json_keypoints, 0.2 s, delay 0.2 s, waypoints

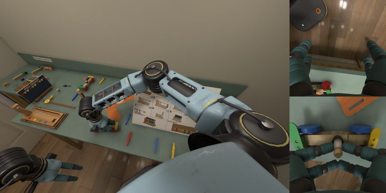R 443 29 40, -2 -1 -100, -52 -86 1, 10, tips 19 -12 109, 19 13 109, -19 6 108, -19 -6 108. L 331 234 76, 0 0 -100, 58 82 0, 105, tips 19 63 131, 19 -59 133, -19 -63 131, -19 64 131. Base. Head -32 50. Camera 119 -39 618, 54 -34 -77, -53 -85 0
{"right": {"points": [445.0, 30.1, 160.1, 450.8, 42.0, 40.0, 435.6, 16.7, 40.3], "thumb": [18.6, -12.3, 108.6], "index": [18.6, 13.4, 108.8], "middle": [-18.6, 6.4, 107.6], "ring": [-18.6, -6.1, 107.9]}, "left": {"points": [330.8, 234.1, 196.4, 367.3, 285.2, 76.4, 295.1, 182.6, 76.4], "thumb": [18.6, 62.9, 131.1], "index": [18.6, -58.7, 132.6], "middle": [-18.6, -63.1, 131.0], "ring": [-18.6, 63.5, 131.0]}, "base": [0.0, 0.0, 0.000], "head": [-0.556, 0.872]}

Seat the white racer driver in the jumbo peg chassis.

{"right": {"points": [445.7, 29.9, 156.6, 449.0, 37.9, 36.5, 438.6, 20.8, 36.7], "thumb": [18.6, -9.8, 107.3], "index": [18.6, 9.0, 106.4], "middle": [-18.6, 4.1, 106.1], "ring": [-18.6, -3.9, 106.4]}, "left": {"points": [330.6, 233.5, 196.5, 367.4, 285.2, 76.6, 294.7, 181.8, 76.4], "index": [18.6, -59.2, 132.0], "middle": [-18.6, -62.7, 131.2], "ring": [-18.6, 64.1, 130.9]}, "base": [0.2, 0.4, 0.000], "head": [-0.543, 0.874]}
